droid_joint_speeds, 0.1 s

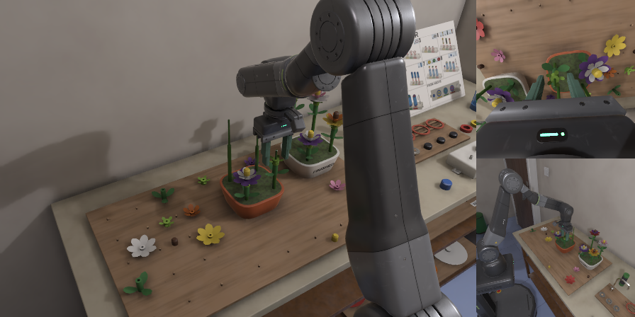R joints -13 37 80 0 63 -4, 581 55 181, 0 0 -100, -30 95 0, 46. Torso joints 456. Base. Camera -200 301 794, 78 -15 -60, -19 -98 0

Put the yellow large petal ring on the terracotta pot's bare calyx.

[-0.03, -0.10, 0.00, 0.00, 0.11, 0.03, 0.26, 0.000, 0.000, 0.000, 0.00]
